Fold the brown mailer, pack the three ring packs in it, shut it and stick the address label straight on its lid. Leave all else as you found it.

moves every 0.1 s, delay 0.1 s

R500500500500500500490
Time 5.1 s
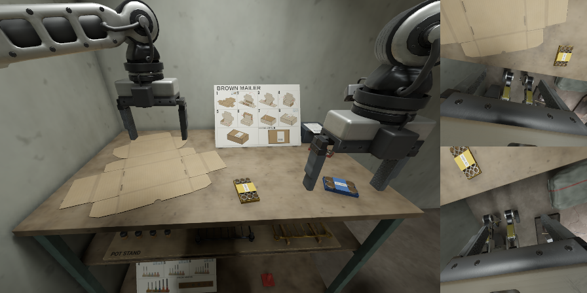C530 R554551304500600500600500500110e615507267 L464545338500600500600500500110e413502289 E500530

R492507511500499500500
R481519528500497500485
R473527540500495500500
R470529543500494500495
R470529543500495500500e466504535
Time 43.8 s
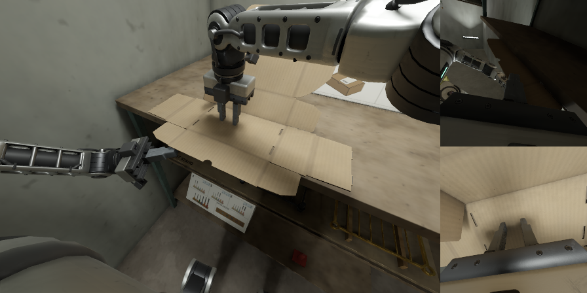C545 R507568346505599509586500449030e551510286 L474573320597476501499500600000e383535286 E520545

hold
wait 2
L500500501
L500500502
hold
L500500501500500499500
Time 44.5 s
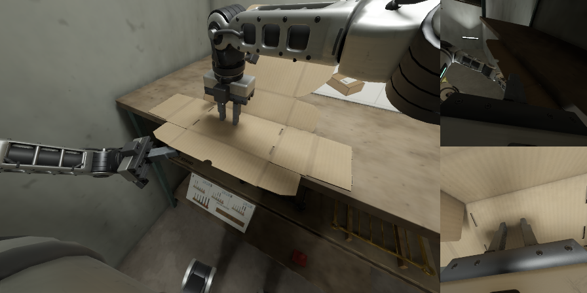C545 R507568346505599509586500449030e551510286 L475573321597476501499500600000e383535287 E520545

hold
hold
L501487501500500502500
L501474501500500504500
L503468504500500506500
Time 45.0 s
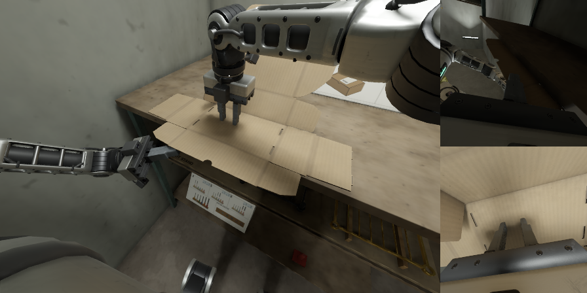C545 R507568346505599509586500449030e551510286 L475571321597477501499500600000e383535285 E520545

L506469509500500508500
L509473514500500513500
L511477517500501518500
L513481521499500520500
L515487525499500520500
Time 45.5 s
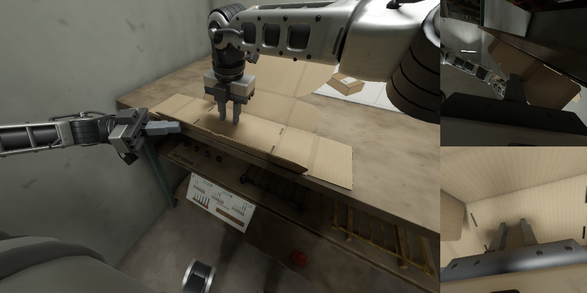C545 R507568346505599509586500449030e551510286 L478557326600499500500499600000e379533275 E520545

L516494527500502519500
L516500528500505519500
L516507528501508520500
L515512527501509519500e526494543
L509510518500506512500
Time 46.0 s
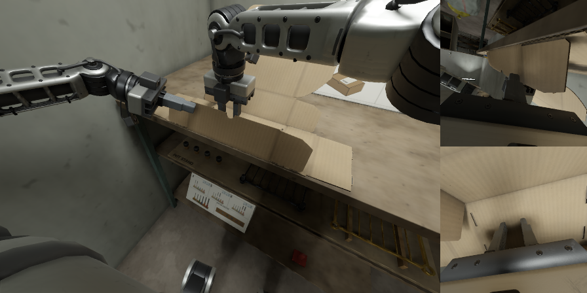C545 R508568346505599510586500449030e551510286 L486554339593536493508499600000e386529291 E520545

hold
L500503503
hold
L500503503500500500500
hold
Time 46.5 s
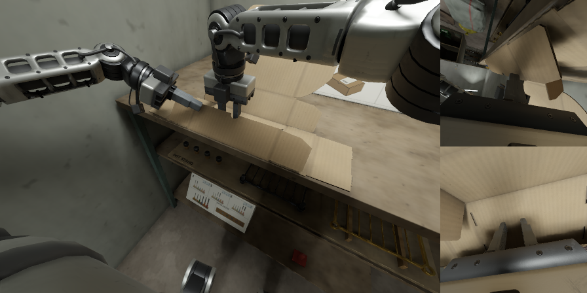C545 R508568346505599510586501449030e551510286 L488556343588545488514500599000e391529298 E520545

hold
L499502501500498498500
L494498492499494491500
L488493481499491483500
L483496473498491479500
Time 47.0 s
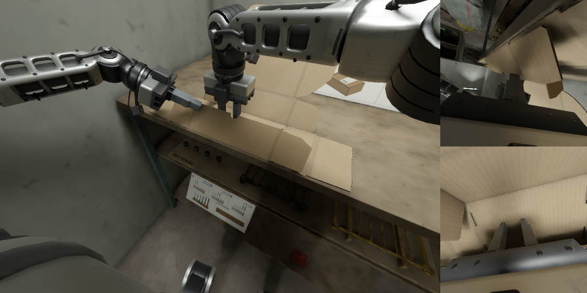C545 R507568346505599510586501449030e551510286 L488555342591540491511500599000e388529295 E520545

L482501470498493478500
L482507470499495479500
L484510473499498482500
L490507484499499489500
L496503495
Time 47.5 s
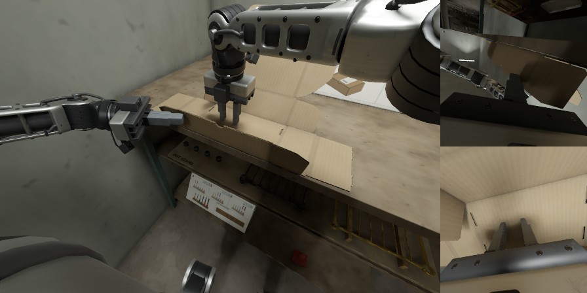C545 R508568346505599510586500449030e551510286 L479555327600504501499500600000e378532275 E520545

hold
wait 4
L500501501
hold
hold
L492506507502509509500
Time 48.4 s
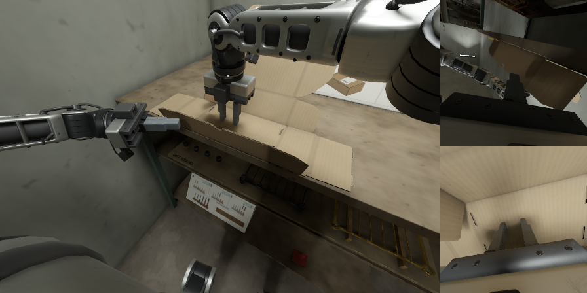C545 R508568346505599510586500449030e551510286 L478556326600501501499500600000e378531274 E520545

L483511515504517518500
L478513519505519523500
L478513518505519523500
L479512518505519523500
L482511519504518522500
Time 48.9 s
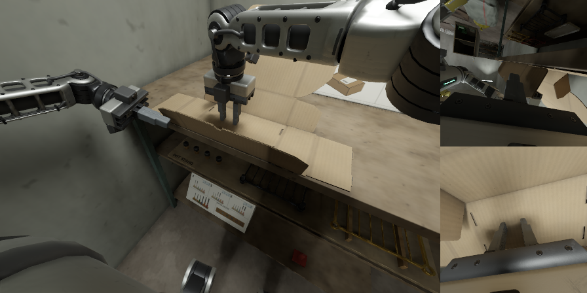C545 R508568346505599510586500449030e551510286 L468561333590535473529497596000e382532284 E520545

Re501504501 L495503522503512514500e520493531
L509494524502504506500
L519490523502501502500
L524491519501500502500
L528494514501501502500
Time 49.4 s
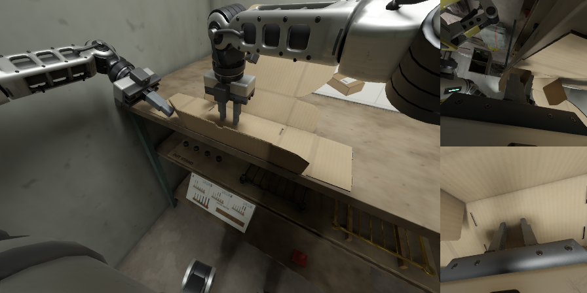C545 R508568346505599510586500449030e551510286 L472560345577553463543500590000e395529303 E520545

L531498508502501503500
L531503500502502503500
L530507494502503503500
L526511486502504504500
L522512480502504504500
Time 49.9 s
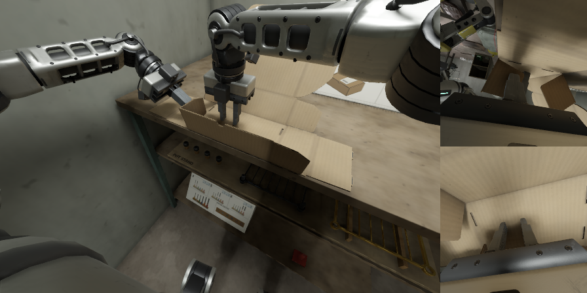C545 R508568346505599510586500449030e551510286 L487562344571559462548500588000e402528310 E520545

L515511475502504503500
L509509473501503502500
L504506483
L501503494
hold
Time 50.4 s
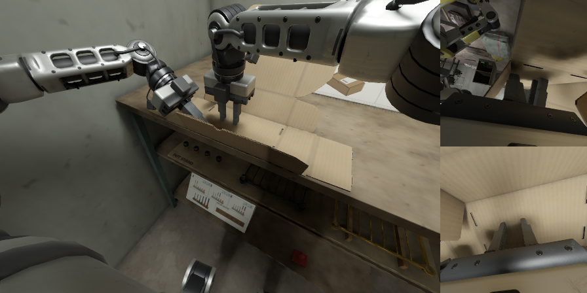C545 R508568346505599510586500449030e551510286 L492565334568562460551500586000e401528309 E520545

L500498500e502494501
L500478506e504490503
L498456512500501500512e506487504
L491448515503499503500e504480501
R501504498 L486452513507497506531
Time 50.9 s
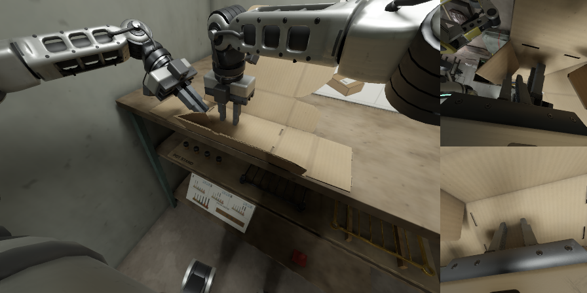C545 R507569346505599510586500449030e551511286 L490550338567563461551499586012e402522309 E520545

R509486491 L479466508513495511500
R520465482 L477481502518493515511
R529451476501500500500 L485494487520495519500
R534454474501503501496 L499504474519496522500
R535465476501512504500 L512511463518498523500
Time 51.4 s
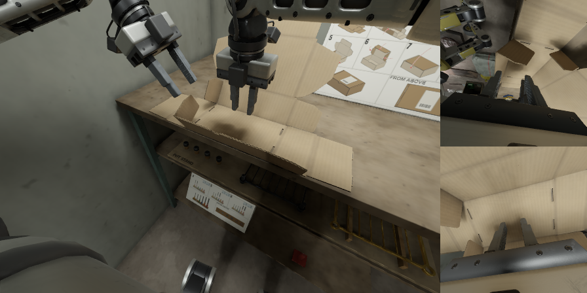C545 R517554338505599510586501448030e562502282 L482541336550586486546488588050e399516304 E520545

R533475480502522508495e543480477 L518512460516499522500
R527486487503528511500e538487478 L512508474510499514500
R521494492503530512496 L504503491
R517498494503530512500
R517497495503530511496
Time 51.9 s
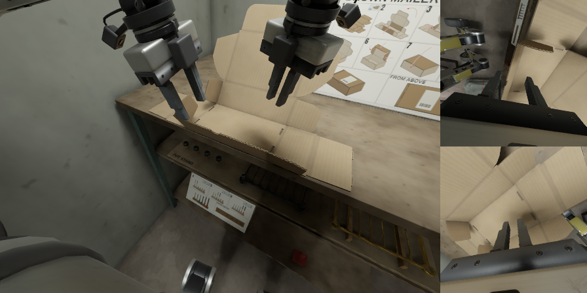C545 R531544330493599515554517417017e584493271 L487545323526596505548483586050e404507306 E520545

R517497494503530511500
R517498495503530512497
R517498495504530512500e522494477
R517498494504531512500
R517498494503531511500
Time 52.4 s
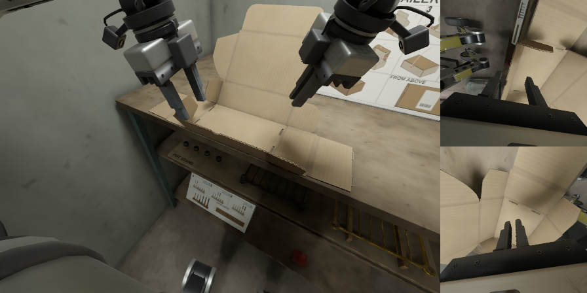C545 R541543327484594529497529404010e597491260 L487545323526596505548483586050e404508306 E520545

R518498494503530511490
R518497494503530512500
R517497494503528511500
R511499497502518507500
R504500499
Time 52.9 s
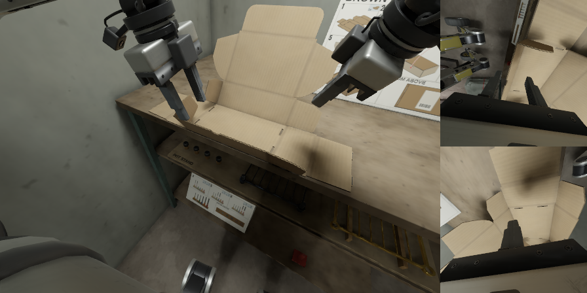C545 R550542324484589543443527422000e606489248 L487545323526596505548483586050e404508306 E520545

hold
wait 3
L500500499
L501500499
L501499499
hold
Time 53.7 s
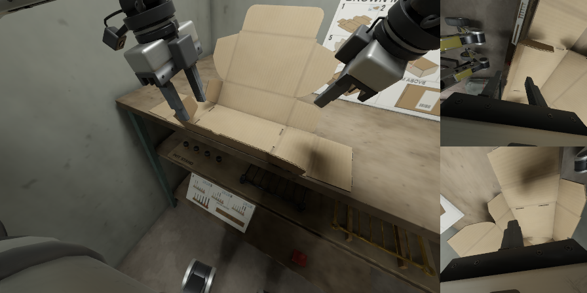C545 R550542324484589544441527424000e607489246 L488545323526596505548483586050e404507306 E520545

hold
hold
L501514498
L503529496
L506535498e501508504
L508531502500500500483e505505505
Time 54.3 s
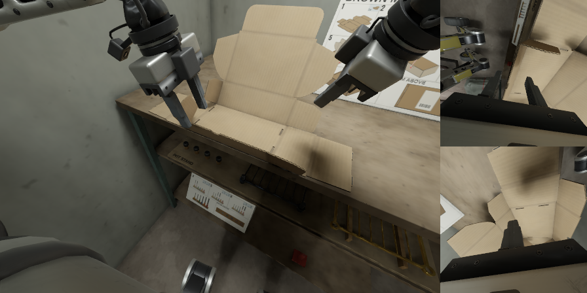C545 R550542324484589544441527424000e607489246 L488551322526596505548483586050e404509307 E520545

Re498497499 L508519505
L506507507500500500467
L504501507
R503502502 L504500507500500500483
R517506515 L504499506
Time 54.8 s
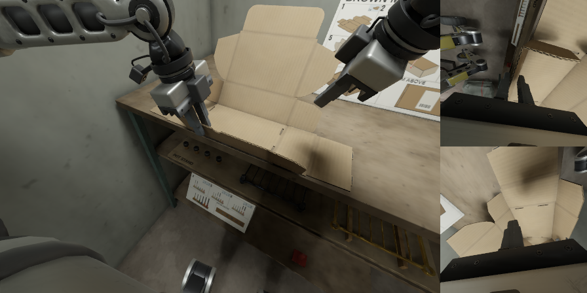C545 R550542324484589544441527424000e606488246 L492559324526596504548483586017e406510309 E520545

R532510529 L502504504
R541513536 L502504504
R541514536 L501504503499500501500
R537518535 L505503510497500502500
R532524535 L509503519495501503500
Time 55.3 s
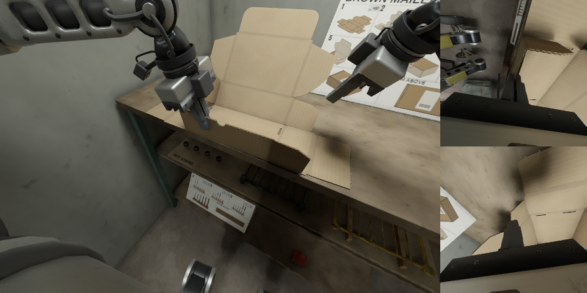C545 R568548340484589543441527424000e609499253 L493558327526596504548484586002e409510312 E520545

R519531532e493517521 L511502523494502503500
R505534527e490515522 L510501523496501503500
R491524521 L506501515498500502500
R485510515
R487501508 L500501501500500500500
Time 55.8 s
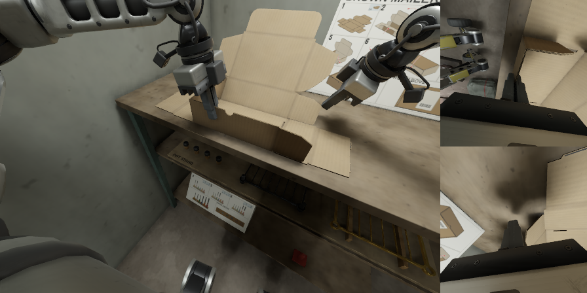C545 R573561353484589543441527424000e605505262 L497558336521598495550493586003e417509316 E520545

L500501500
hold
hold
R491498490
R483495479500499500500
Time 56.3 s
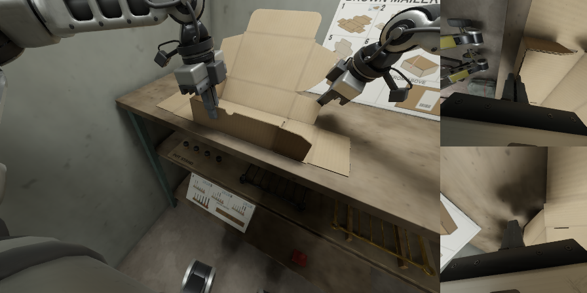C545 R570562355484589544441527424000e603505264 L498558336521598495550493586002e418509316 E520545

R479494474
R477500473
R477499477501500499500
R475497482e495484494
R471497490502501500500
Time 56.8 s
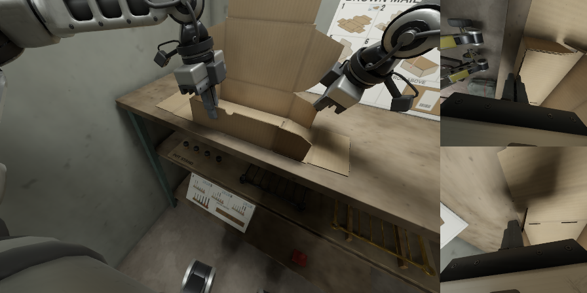C545 R559559342485588545442529424000e606499258 L497558336521598495550493586002e418509316 E520545

R469498498502501500500
R465502504502500500500
R465506509502500499500
R470511514502500498500
R477513520502500499500
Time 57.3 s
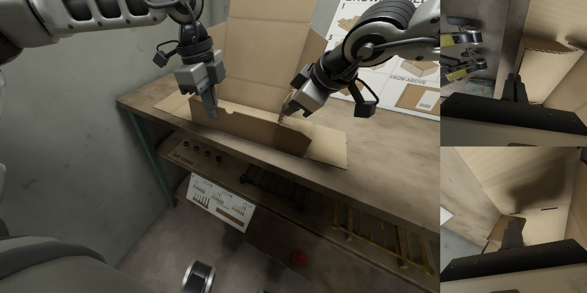C545 R543559343486586549440532427000e598494262 L497558336521598496549493587003e417509316 E520545

R485513525502500500500
R492512526
R497508517
R499503506
hold
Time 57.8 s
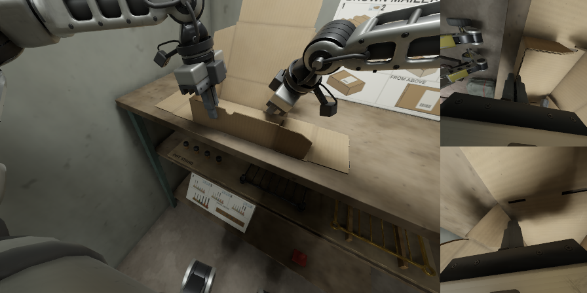C545 R537565353486585551440534428000e589499272 L498558336521598496550493587002e418509316 E520545

R500496499
R500475491
R500452481e506474480
R503448469498499502500
R509460460496497505500
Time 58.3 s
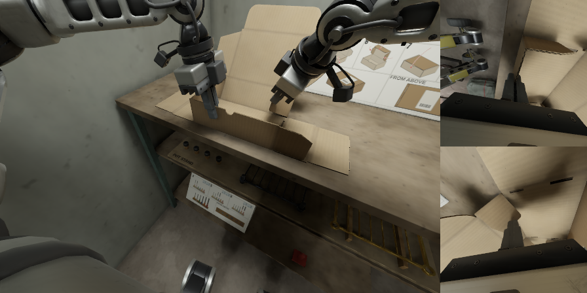C545 R537552348486585551440534428000e590494268 L498558336521598495550493586002e418509316 E520545

R519480452493495509500
R526497445490493511500
R526507441489492512500
R519513439490493511500e539523456
R504521441493495507500e528517461
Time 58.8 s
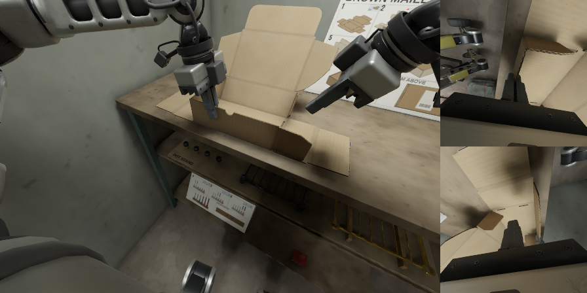C545 R547545320466587537444513418000e611496247 L497558336521598495550493586002e418509316 E520545

R489529448e516511474
R476535473498499501500e501504502
R471536500e490499526
R486524519e489501527
R505507526e495505515
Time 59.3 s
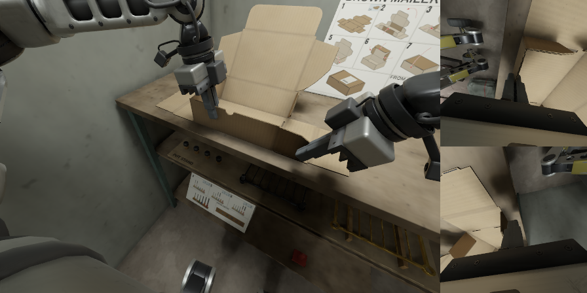C545 R539561306461587531447506416000e616500242 L498558336521598495550493586002e418509316 E520545

R512499530500500501500e497507512
R507498532
R499501532500499503500
R492505530501499505500
R484508526501498507500
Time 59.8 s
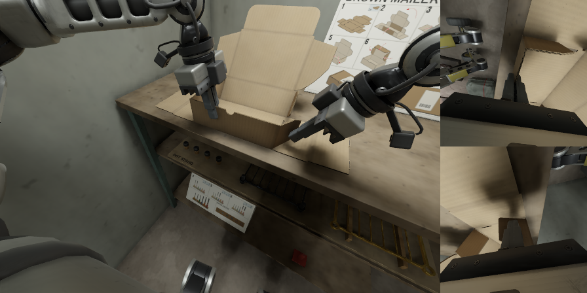C545 R541562322458585530447504415000e613504251 L498558336522598496549493587002e418509316 E520545

R478509522501497508500
R473509515501497509500
R470507507501497510500
R469504498500497509500
R471501493500498507500
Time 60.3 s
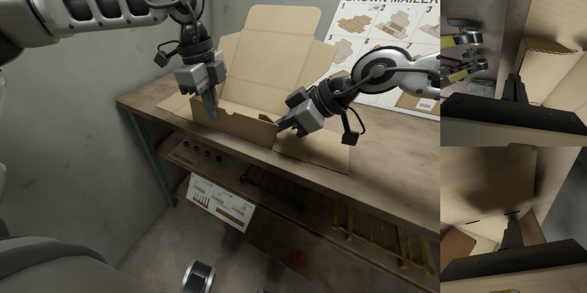C545 R528566330443577529452497412000e609512261 L498558336521598495550493586002e418509316 E520545

R481500494
hold
hold
R501496500
R505477501e502490494
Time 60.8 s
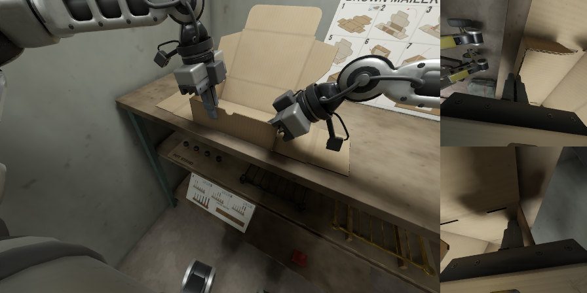C545 R522566328439574528453495412000e607513264 L497558336521598495550493586002e418509316 E520545

R510457503500500500510e502483491
R514449505499500497508e499479492
R517452508497500493524e492477497
R522467513493500486500e480475507
R526482517490500479536
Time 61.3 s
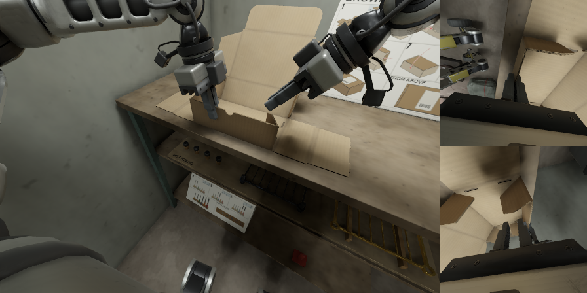C545 R529544331445579526452496412030e606505261 L498558336521598495550493586002e418509316 E520545

R527491519489501475500
R528494520488502474524
R528495520488501474500
R526495518489501476500
R517497511494501484500
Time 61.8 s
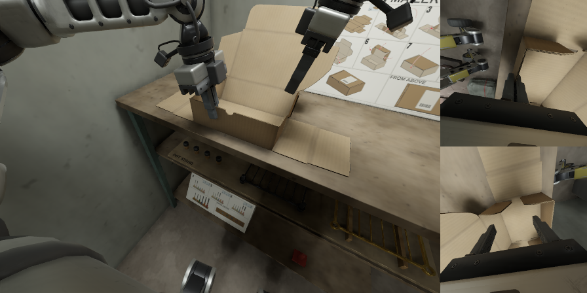C545 R543539341486599506450498413078e585495272 L498558336521598495550493586002e418509316 E520545

hold
hold
hold
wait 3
R500501501
R500501501499500500500
